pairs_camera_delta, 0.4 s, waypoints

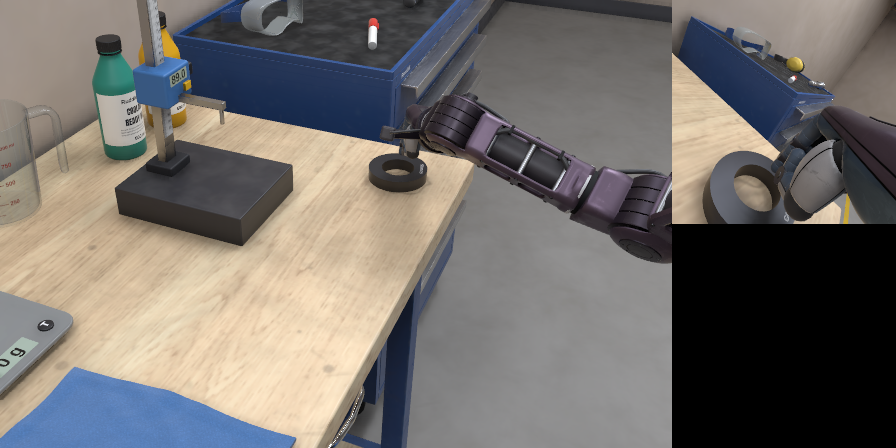R 104 -110 1155, -23 54 81, 4 -82 57, 0, tips 18 37 68, 14 43 105, 5 37 62, -9 34 56, -19 33 51. Camera 595, 1 -83 -56

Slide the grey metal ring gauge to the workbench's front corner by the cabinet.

position x=+9 y=-42 z=-56 rotation rx=+0.3 ry=-0.2 rz=+0.3 thumb thumb_x=+0 thumb_y=+0 thumb_z=+0 index index_x=+1 index_y=-4 index_z=-1 middle middle_x=+0 middle_y=+0 middle_z=+0 ring ring_x=+0 ring_y=+0 ring_z=+0 little little_x=+0 little_y=+0 little_z=+0
